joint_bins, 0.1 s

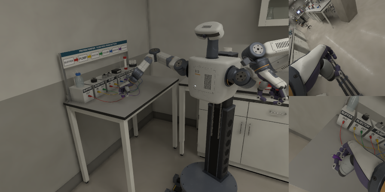R joints 44 104 -56 127 -130 71 -66, 415 -513 994, 24 9 -97, 34 -94 0, 0, tips 18 36 105, 19 58 108, 7 44 64, -9 41 57, -21 40 52. L joints 27 129 -3 135 -80 100 -58, 303 439 1193, 9 -1 -100, 0 -100 1, 13, tips 17 -27 107, 18 -67 108, 7 -44 74, -10 -40 66, -21 -39 60. Torso joints 705. Base. Camera 1141 700 1546, -57 -74 -37, -78 63 -6

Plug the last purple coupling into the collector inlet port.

128 128 128 128 128 128 128 0 128 128 128 128 128 128 128 128 127 127 129 127 128 128 128 128 128 128 128 128 128 128 36 128 128 128 128 128 128 128 128 128 128 128 128 128 128 128 128 128 128 128
